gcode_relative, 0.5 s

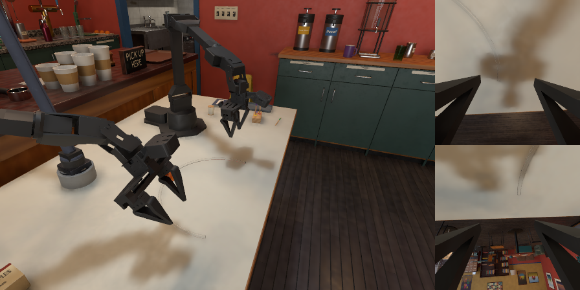R 412 -47 112, 64 15 -75, -20 98 2, 66. L 371 348 110, 6 2 -100, -1 100 2, 66. Camera 658 -338 474, -40 77 -50, 88 47 1

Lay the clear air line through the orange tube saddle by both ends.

T1 G91 G1 X-4.2 Y-4.7 Z4.6 A0.0 B0.1 C-0.1 S66.0
T2 G91 G1 X-5.6 Y2.4 Z5.0 A0.2 B0.2 C0.2 S65.8
